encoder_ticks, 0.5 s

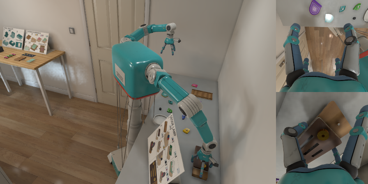R joints -18 94 -44 85 -73 30 25, 139 -679 48, 0 0 -100, -69 73 -1, 95, tips 0 -54 123, 97 0 108, 0 54 124, -95 0 110. L joints 88 53 -58 104 -77 104 -18, 423 176 438, 0 0 -100, 0 -100 0, 126, tips 0 73 123, 73 0 123, 0 -73 123, -73 0 123. Torso joints 647. Base. Camera -541 -1082 1058, 38 73 -57, 89 -45 2
1843,3116,1549,3017,1219,2389,2336,95,0,-54,123,97,0,108,0,54,124,-95,0,110,3048,2652,1387,3232,1166,3229,1838,126,0,73,123,73,0,123,0,-73,123,-73,0,123,647,0,0,2048

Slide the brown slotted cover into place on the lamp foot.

1843,3116,1549,3017,1219,2389,2336,72,0,-45,123,95,0,110,0,39,123,-94,0,110,3048,2652,1387,3232,1166,3229,1838,126,0,73,123,73,0,123,0,-73,123,-73,0,123,647,0,0,2048
